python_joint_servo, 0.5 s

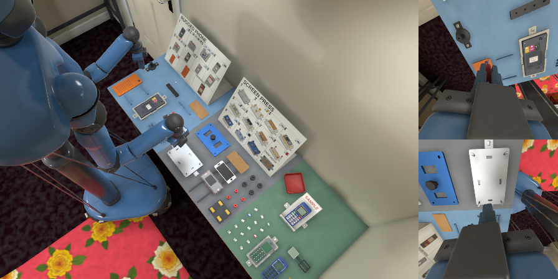R joints 12 -12 126 0 -112 70, 367 -270 138, 0 0 -100, -99 -15 0, 0. L joints 3 4 111 0 -113 -33, 475 233 144, 0 -1 -100, -51 -86 0, 13. Torso joints 792. Base. Camera 151 -775 1407, 25 31 -92, 79 -62 0
right.servo_j([0.203, -0.214, 2.195, 0.000, -1.961, 1.214])
right.gripper.move(0.000)
left.servo_j([0.051, 0.070, 1.930, 0.008, -1.973, -0.581])
left.gripper.move(0.013)
torso.move(0.792)
base.move(0.000, 0.000, 0.000)

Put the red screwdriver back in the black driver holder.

right.servo_j([0.203, -0.215, 2.196, 0.000, -1.961, 1.213])
left.servo_j([0.169, 0.269, 1.667, 0.005, -1.905, -0.197])
left.gripper.move(0.000)
